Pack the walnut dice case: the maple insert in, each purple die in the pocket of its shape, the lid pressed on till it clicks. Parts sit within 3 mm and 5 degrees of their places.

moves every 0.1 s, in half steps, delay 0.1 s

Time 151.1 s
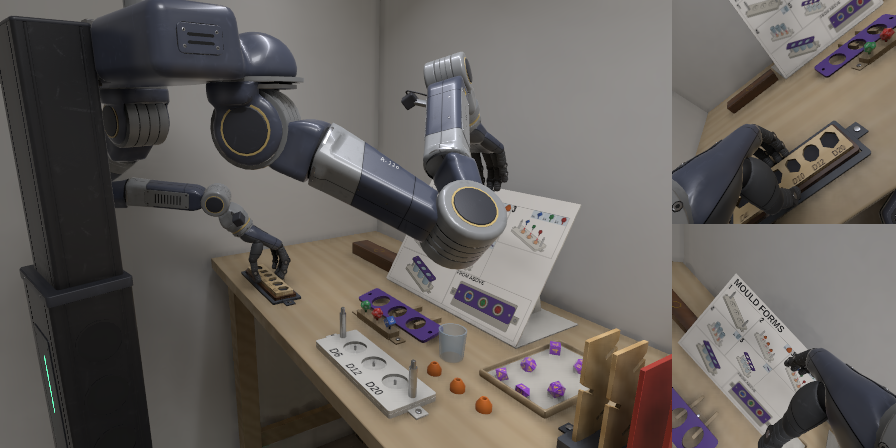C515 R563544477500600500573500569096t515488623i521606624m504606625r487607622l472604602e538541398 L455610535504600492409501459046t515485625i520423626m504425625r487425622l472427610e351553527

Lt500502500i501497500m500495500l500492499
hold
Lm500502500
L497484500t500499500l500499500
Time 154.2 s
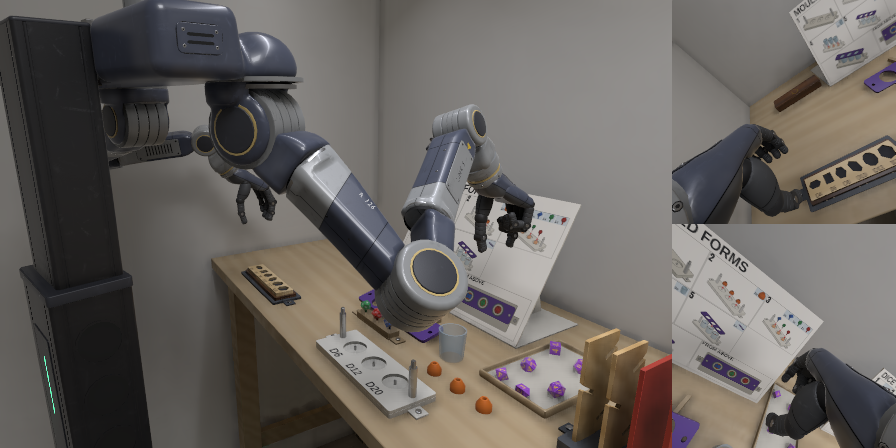C515 R573569451500600500594500535026t515517624i515573625m506543575r490540566l479539560e519560383 L443572559503600495418499443054t515488624i521419626m504418625r487418622l472416609e343532534

R530578417500536500500t500509500i500495500e434542480 L457424586503480503500e489446509
R530578417499536498500t500509500i500495500e439536486 L457424586503482503500e493446511
R528578421499534498500t500503499i501493499m500500499e442534494 L457424586504482502500e496452511
R525578427500532500500t500499500i500499500m499500500 L459424585504480502500e499454511
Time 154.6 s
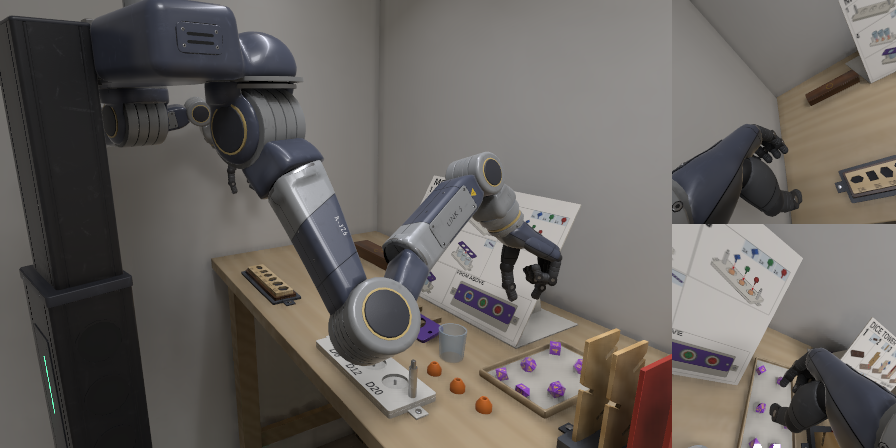C515 R580587434500600500600500509012t515527624i515564625m506543574r490540566l479539560e505568379 L434556578502600497427499432054t515488624i521419626m504418625r487418622l472416609e341521536

R517570446500522500500t500502499i500497499m499500500 L458426583504480502500e507454515
R508560472499512498500t501514497i501489496m500500498r500501498l500500498 L459426582504482502500e511456517
R502538490t500504500i500501500m501500500r500501500l501500500 L466438568504484502500e509464514
Rt500504499i500497499m501500500r500500499l501500500 L466450565504484502500e510468512
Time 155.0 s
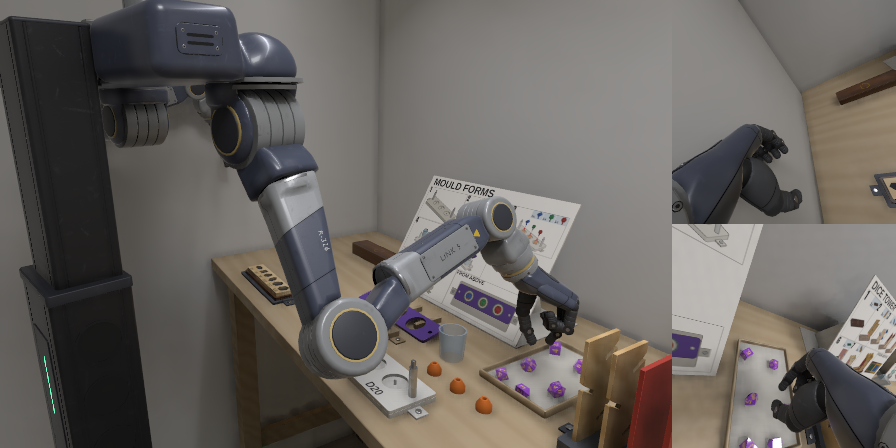C515 R584601425500600500600500497003t516533623i516559624m506543573r490541565l479539559e498573380 L428541591499600499435499424054t515488624i521419626m504418625r488418622l480421609e343513539

Rt499495502i499507502m500500501r500500501l500500501 L462462564503486500500l494496500
L459480560l491494500
Ll489492500
Ll487491499
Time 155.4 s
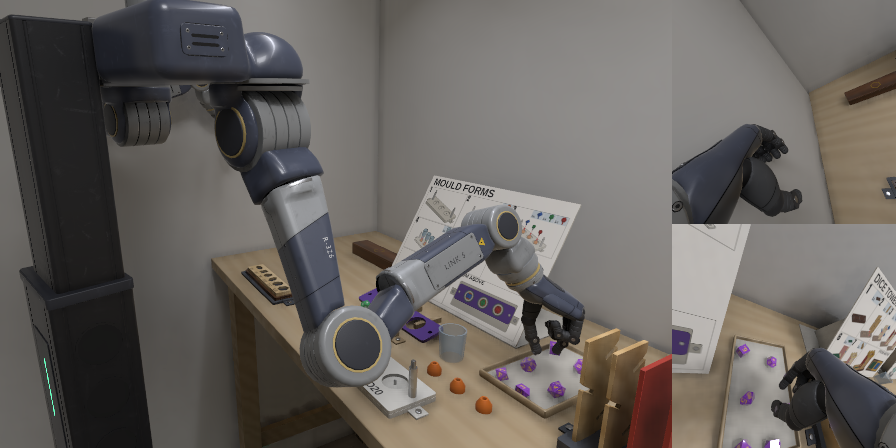C515 R584600425500600500600500497009t515529624i515563625m506544574r490540566l479539559e498573380 L428538592497600504436501424054t515488624i521419626m504418625r488416622l483422609e344510539

R494494508 L490506513499500498500l485490499 B500500500
Ll483489499
L490502513l482491499
Ll483490498
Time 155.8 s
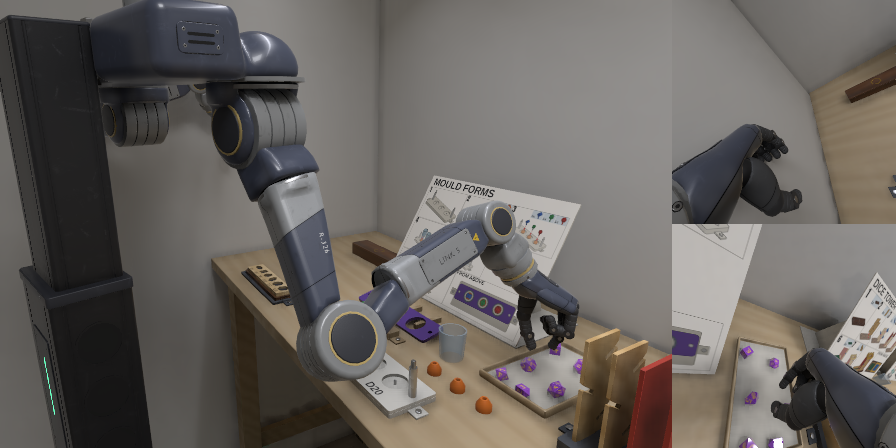C515 R583600426500600500600500497009t515529625i515564625m506544574r490540566l479539560e498573381 L428539592496600507434503425054t515488624i521419626m504418625r488416622l479418609e344510539

Ll483490497
L486502520
L486502520492494496500l486492497
L487502519l485493497
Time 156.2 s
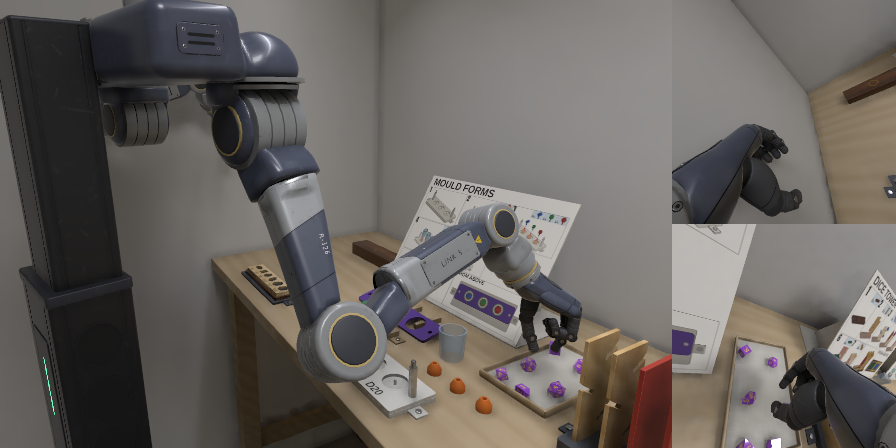C515 R584600425500600500600500497009t515529625i515564625m506544574r490540566l479539560e498573380 L429539591496600506434502425054t515488624i521419626m504418625r487418622l473415609e344511539

L487502519l486494498
R497498505 L489502517l486494498e497496500
L487502516l488494498e499494498
L486502514l489495498
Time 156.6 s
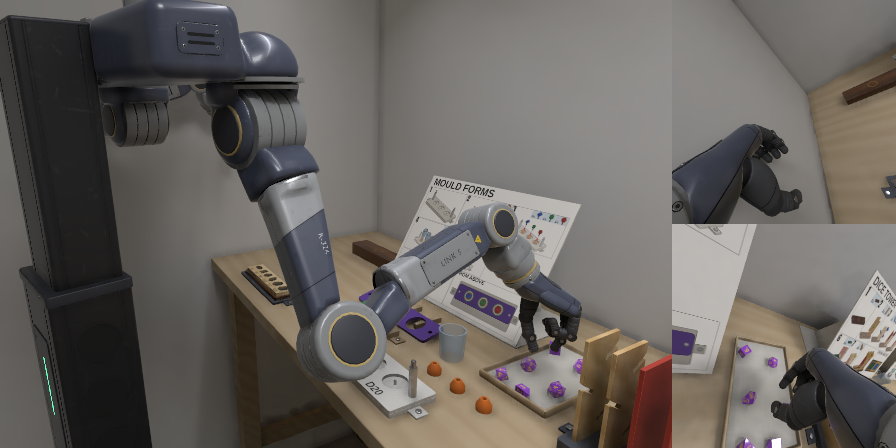C515 R584600425500600500600500497009t515529625i515564625m506544574r490540566l479539560e498573380 L429539590496600505434501425054t515488624i521419626m504418625r487418622l470413609e344510539

L488502513l489496498
L489502512
L491502508l491497499
L501494486l492497499
L513484460
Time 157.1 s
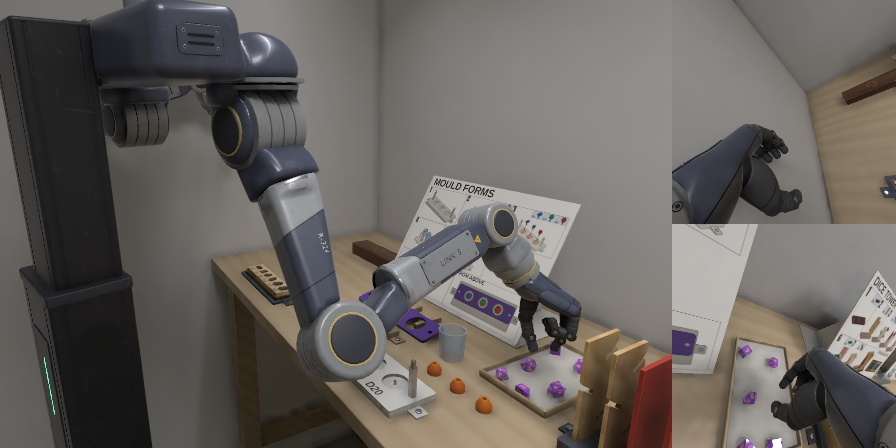C515 R584600426500600500600500497009t515529625i515564625m506544574r490540566l479539560e498573380 L430539590497600504435501424054t515488624i521419626m504418625r487418622l469412609e344509539

L513460444497502497500l497499499e497476497
L503438442497508497500l504505501e496468493
L491424452495510497500l507506502e494468490
L483418465495510497500l506505502
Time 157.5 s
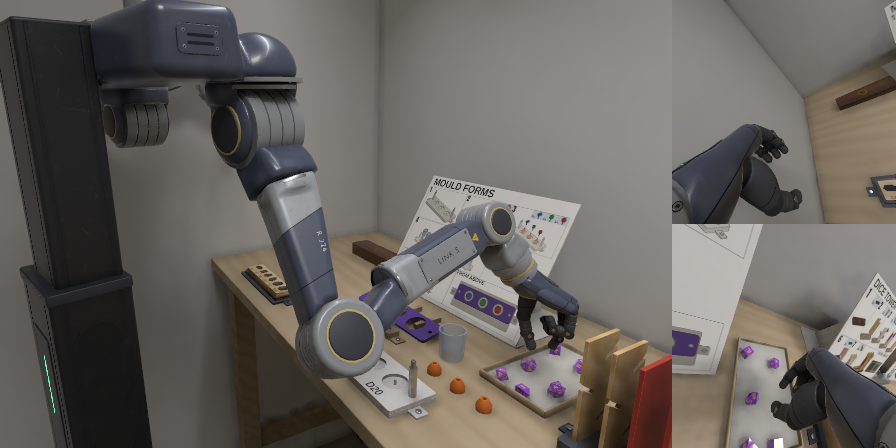C515 R583600426500600500600500497009t515529625i515564625m506544574r490540566l479539560e498573380 L431528580498600503433501426054t515488624i521419626m504418625r487418622l466413608e343503538

L480418473496510498500l505502500
L479420476496510498500
L481428477496510498500e499472493
L482440479496508498500e499474493
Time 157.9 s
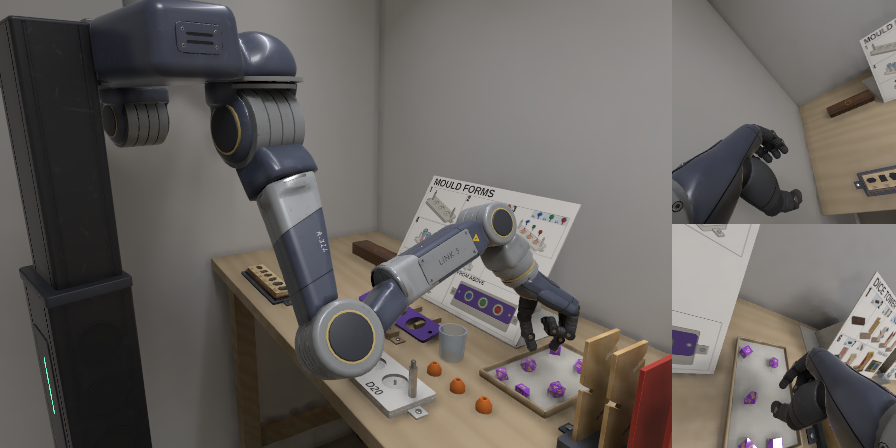C515 R583600426500600500600500497009t515529625i515564625m506544574r490540566l479539560e498573380 L428511574501600500427500431054t515488624i521419626m504418625r487418622l472416609e343497536

L488462486499506498500e502482496
Le503494500
hold
hold
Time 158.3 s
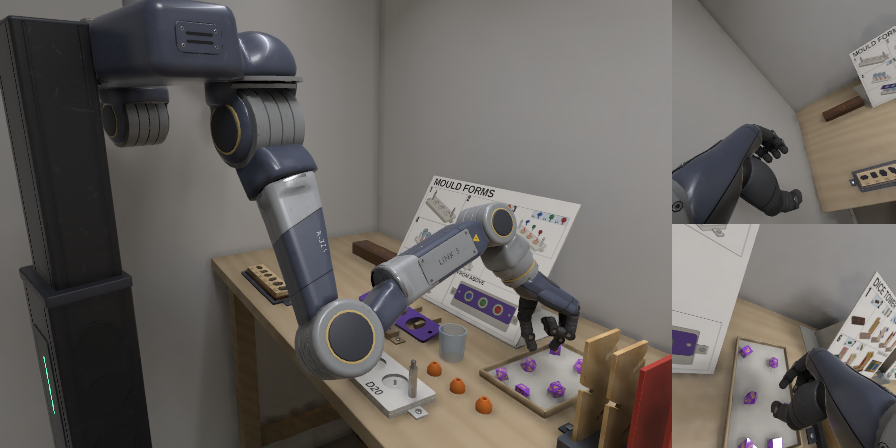C515 R583600426500600500600500497009t515529625i515564625m506544574r490540566l479539560e498573380 L426504571501600499425500434054t515488624i521419626m504418625r487418622l472416609e343495535

L499500498
hold
hold
L499500496
hold
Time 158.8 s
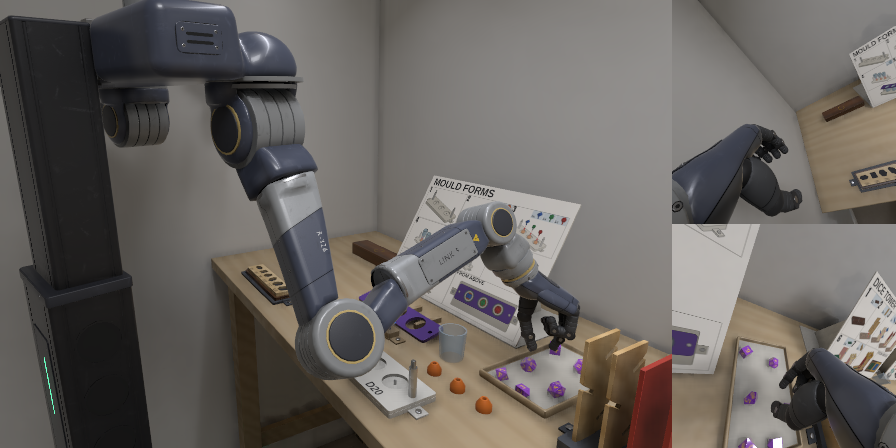C515 R583600426500600500600500497009t515529625i515564625m506544574r490540566l479539560e498573380 L426505571501600499425500434054t515488624i521419626m504418625r487418622l472416609e343495535

hold
R495502507500486500500t500498500i499503501
R493506516500470500500
R491510523500460500500i500503500
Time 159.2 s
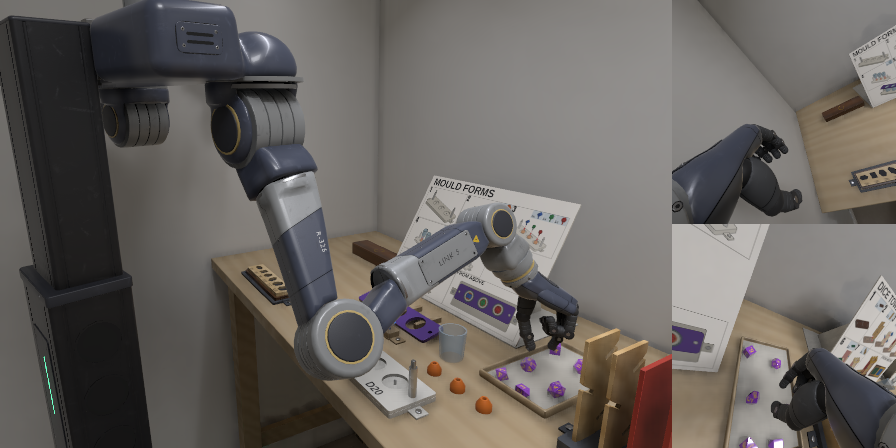C515 R583601428500600500600500508012t515528625i515566626m506544574r490540566l479539560e497573379 L426505571501600499425500434054t515488624i521419626m504418625r487418622l472416609e343495535

R489512525500456500500
R491516518500466500500
R495520510503480500500e497496490
R498514504503490500500
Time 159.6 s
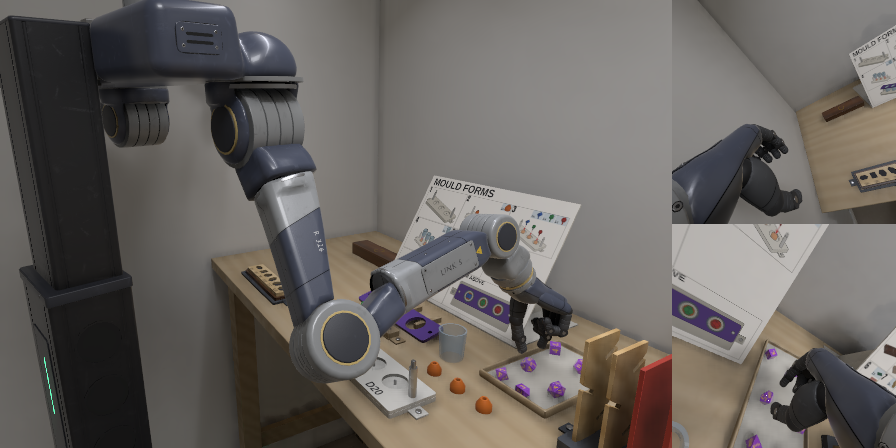C515 R581604432500600500595500533013t515527625i515567625m506544574r490540566l479539560e496572377 L426505571501600499425500434054t515488624i521419626m504418625r487418622l472416609e343495535

hold
R497500500
hold
R499502498
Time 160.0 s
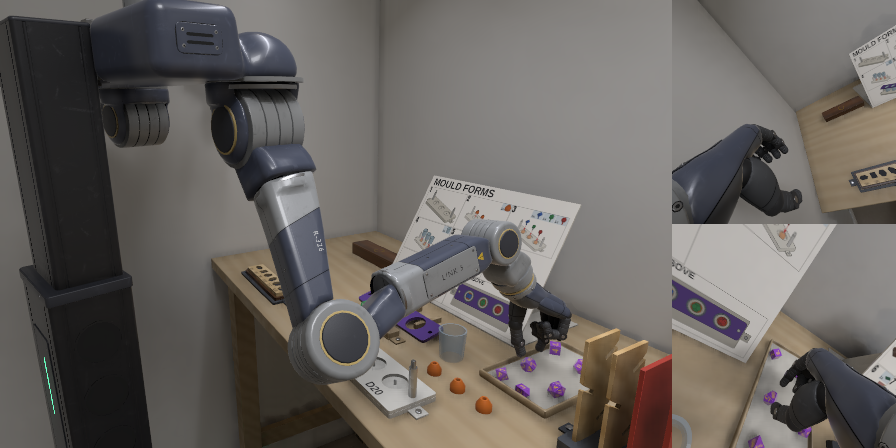C515 R581605432500600500594500534013t515527625i515567625m506544574r490540566l479539560e496572377 L426505571501600499425500434054t515488624i521419626m504418625r487418622l472416609e343495535

R499512498
R499524498
R499526498
R499522498
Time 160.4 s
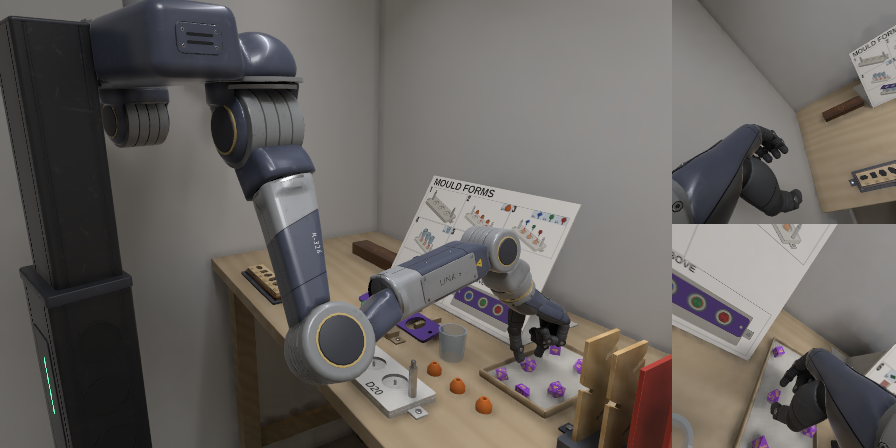C515 R581609432500600500594500534013t515527625i515567625m506544574r490540566l479539560e494573378 L426505571501600499425500434054t515488624i521419626m504418625r487418622l472416609e343495535

R497512500
R499504498
hold
hold
hold
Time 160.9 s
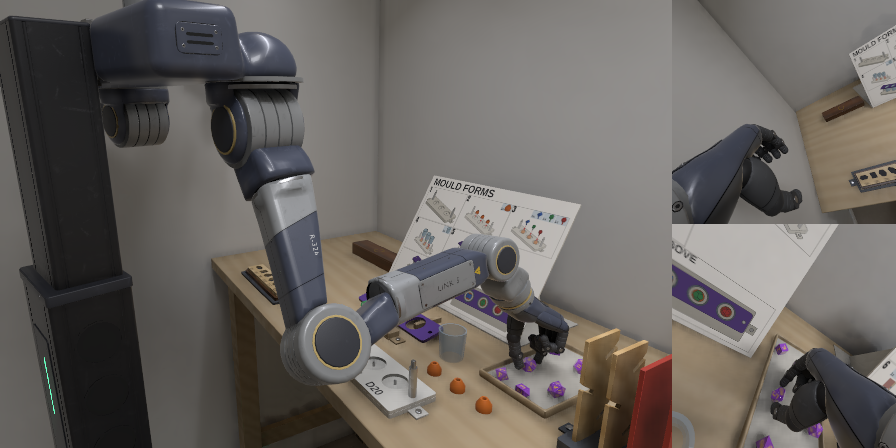C515 R581611432500600500594500534013t515527625i515567625m506544574r490540566l479539560e493573378 L426505571501600499425500434054t515488624i521419626m504418625r487418622l472416609e343495535

hold
R499498498
hold
R499498496500502500500
hold
R499498498
hold
Rt501506500i500495500
hold
Rt500506500i500495500
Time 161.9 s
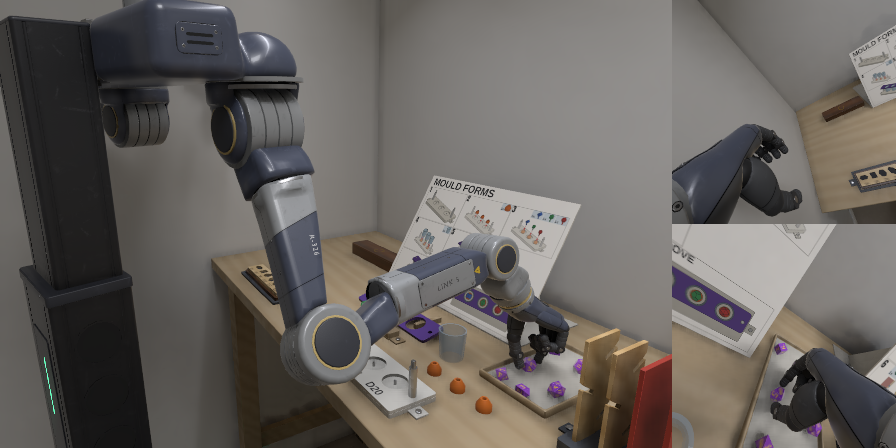C515 R581611432500600500594500533009t515530625i515565625m506543574r490540566l479539560e493574378 L426505571501600499425500434054t515488624i521419626m504418625r487418622l472416609e343495535

Rt500505500i500495500
Rt500503499i500497499
Rt501507497i501493497m500500498r500500498l500500498
Rt501509497i502491497m500500497r500500497l501500497
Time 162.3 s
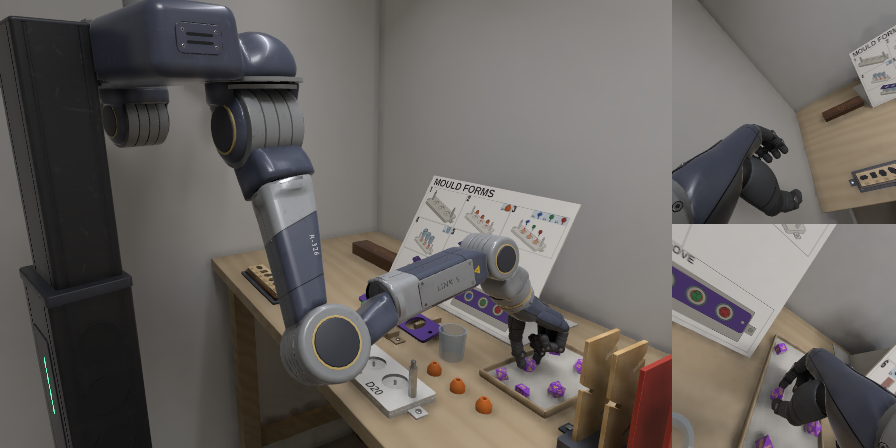C515 R581611432500600500594500533005t515532625i515562626m506543574r490540566l479539559e493574378 L426505571501600499425500434054t515488624i521419626m504418625r487418622l472416609e343495535

Rm500500497
R496478501500498500500i501492498m500500497r500500497l501501497
R490438506500494500500m500500497r500500497
R468418524500486500500m500500497r500500497l500500498e521480482
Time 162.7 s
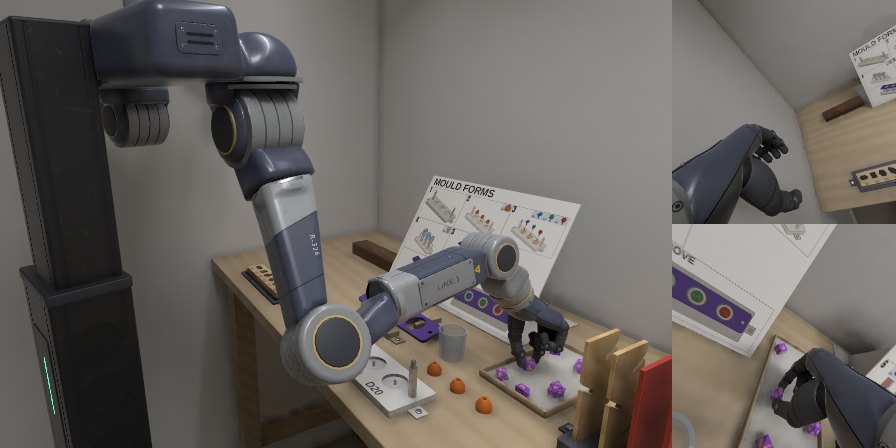C515 R580607433500600500594500534005t515533624i516562625m506544570r490540562l479540556e495572377 L426505571501600499425500434054t515488624i521419626m504418625r487418622l472416609e343495535

R438426550500472500500m500500497r500500497l500500498e514486486
R413446571500462500500e503496495
R402468580500456500500m500500497r500501497l500501498e497502503
R399486582498454501500e495506507 L499498498
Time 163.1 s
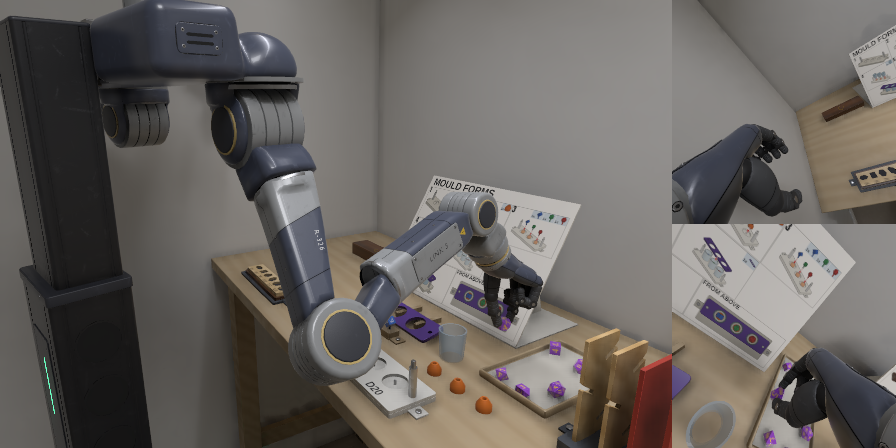C515 R566593444501600500584499554005t515533624i516562625m507544567r491540559l479540553e496571376 L426505571501600499425500434054t515488624i521419626m504418625r487418622l472416609e343495535

R398496584500454503500m500500497l500501498e499506511
R398498586501454502500m500501498r499501499e504506515
R398498584501454502500e513504518
R398500584501454502500e522504523
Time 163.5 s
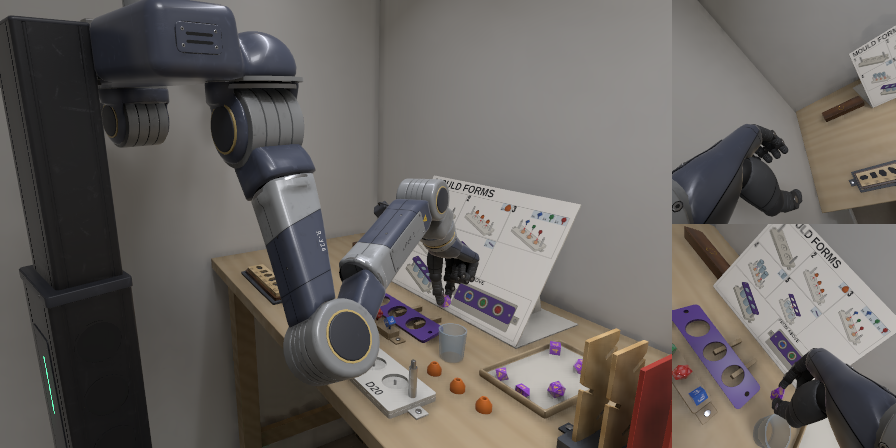C515 R543592463501600500560500580005t515533624i515562625m507545563r490542557l478541551e496572379 L426505571501600499425500434054t515488624i521419626m504418625r487418622l472416609e343495535

R398500584501454502500r500501499l500501500
R399500582500454500500
R399498582500454500500
R399500582501454502500
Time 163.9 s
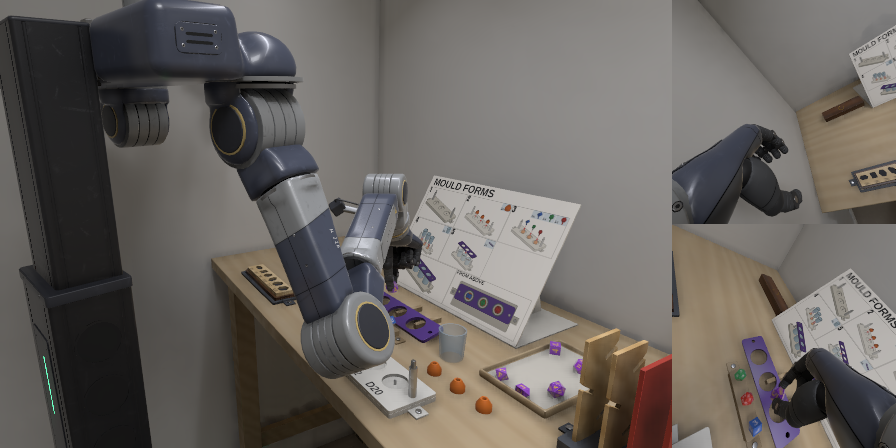C515 R521592481501600499529501596005t515533624i515562625m507545563r490543556l478542551e504573388 L426505571501600499425500434054t515488624i521419626m504418625r487418622l472416609e343495535

R399500582501454502500
R401500584503454500500e554488580
R399498585503454500500e553480591
R399498582501454502500e544476602
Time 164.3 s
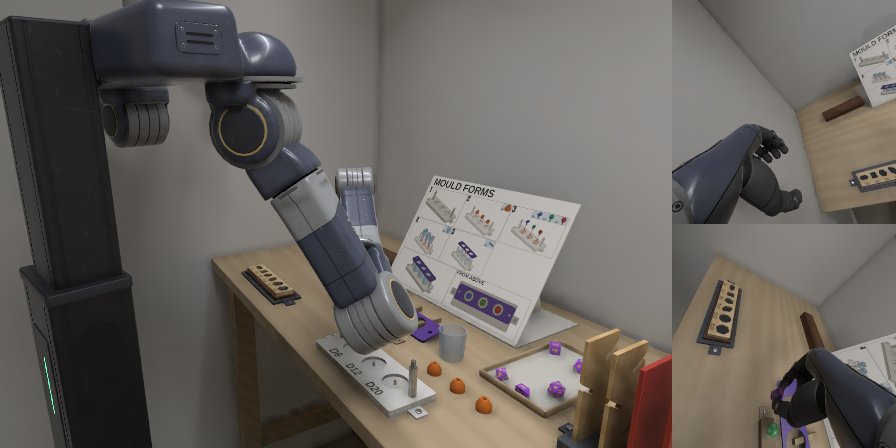C515 R498592499501600499494501600005t515533624i515562625m507545563r490543556l478542551e515571406 L426505571501600499425500434054t515488624i521419626m504418625r487418622l472416609e343495535

R399500582501454502500e534472608
R401502584503454500500e525468613
R401504584503454500500e510466614
R404516581501456502500e494468610
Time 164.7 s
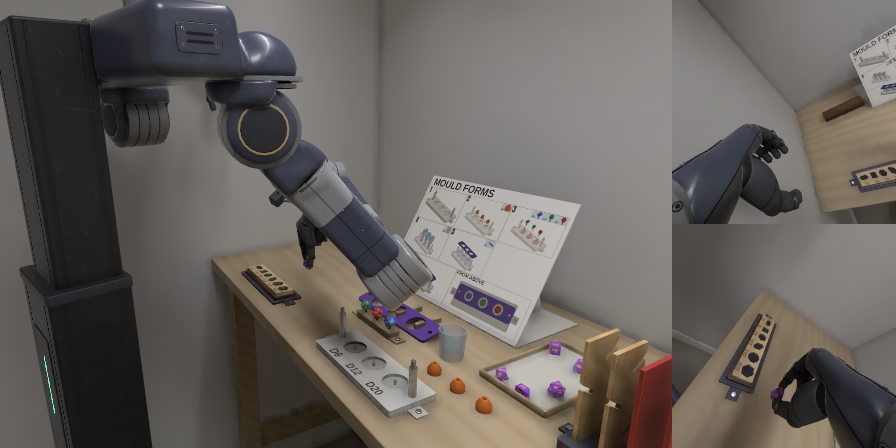C515 R476593517501600499460501591005t515533624i515562625m507545563r490543556l478542551e520563432 L426505572501600499425500434054t515488624i521419626m504418625r487418622l472416609e342495535

R406530577503458503500e479472602
R428544561504468502500e470484573
R463556534503482500500e475502532
R488548510e484510506
